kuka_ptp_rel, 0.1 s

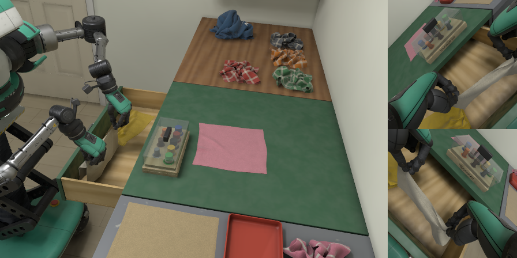R joints 61 42 -53 124 49 -94 52, 453 -83 826, -24 0 -97, 95 22 -23, 0, tips 14 34 124, 24 45 124, 7 47 124, -10 43 56, -22 42 51. L joints 104 53 -94 122 69 -73 62, 470 106 847, -23 0 -97, -95 20 23, 0, tips 17 -44 122, 26 -53 126, 6 -51 123, -10 -42 56, -22 -42 51. Torso joints 168. Base. Camera 913 -887 1643, -11 79 -60, 98 18 5

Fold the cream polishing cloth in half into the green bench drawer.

R: PTP_REL {A1 -0.18, A2 -0.10, A3 -0.29, A4 -0.47, A5 -0.55, A6 0.58, A7 -0.26}
L: PTP_REL {A1 -0.43, A2 -0.05, A3 -0.23, A4 -0.18, A5 -0.75, A6 0.47, A7 0.08}
